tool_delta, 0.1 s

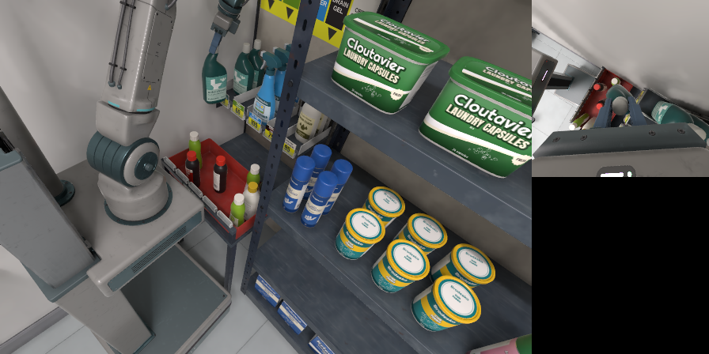R -110 436 934, -33 94 4, 15 1 99, 27. Base. Camera 1000, 11 75 66, 99 -14 0

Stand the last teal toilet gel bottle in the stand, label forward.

R498532481482500551490 B500500500
